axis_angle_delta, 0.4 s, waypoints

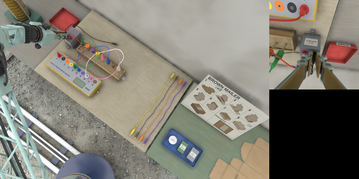R 754 679 130, 59 0 -81, 0 100 0, 11. Camera 419 0 1282, 26 8 -96, 58 -81 9

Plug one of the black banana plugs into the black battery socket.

position: 0.0 0.0 -0.7; rotation: -0.11 0.99 0.03 0.9; gripper: 0.0
